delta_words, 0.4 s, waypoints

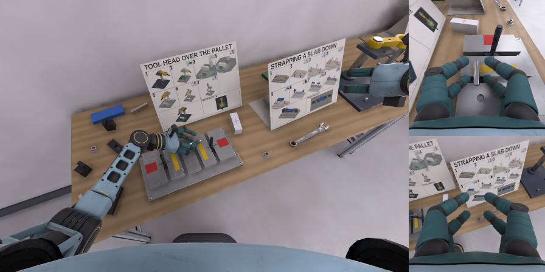R 389 317 376, -7 64 76, 100 0 9, 24, tips 19 -20 131, 19 20 131, -19 20 131, -19 -20 131. L -46 641 388, 82 47 31, 36 0 -93, 24, tips 19 20 131, 19 -20 131, -19 -20 131, -19 20 131. Base. Head 0 57. Camera 1504, 0 84 54, 100 0 0

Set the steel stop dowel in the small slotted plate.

R away 1 close 1i500500500m500500500r500499500 L right 1 tipaway 0 close 12t500493500i500506500m500506500r500493500 B500500500
